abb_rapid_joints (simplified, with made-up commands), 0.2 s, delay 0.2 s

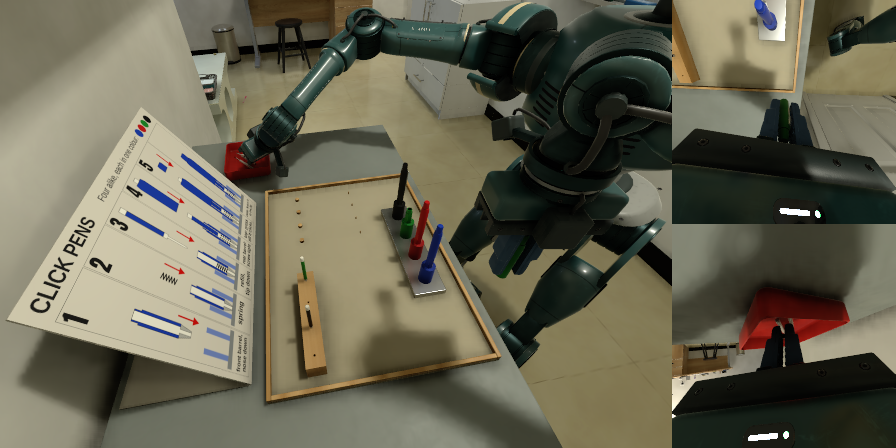R joints 99 51 -124 74 -123 75 -72, 570 -531 33, 21 -68 -70, 96 29 0, 5. L joints 104 33 -84 97 103 -102 123, 451 120 199, 1 0 -100, -84 54 0, 14. Torso joints 258. Base. Camera 737 210 503, -34 -61 -72, -85 52 -3
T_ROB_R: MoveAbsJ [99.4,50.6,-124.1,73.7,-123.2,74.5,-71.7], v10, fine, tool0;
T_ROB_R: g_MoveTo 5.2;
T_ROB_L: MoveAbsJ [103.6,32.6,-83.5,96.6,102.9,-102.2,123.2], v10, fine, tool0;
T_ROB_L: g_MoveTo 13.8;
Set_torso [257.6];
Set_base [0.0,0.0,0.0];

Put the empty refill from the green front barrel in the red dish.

T_ROB_R: MoveAbsJ [98.5,50.4,-124.2,73.4,-123.6,73.8,-71.1], v20, fine, tool0;
T_ROB_R: g_MoveTo 5.8;
T_ROB_L: g_MoveTo 8.0;
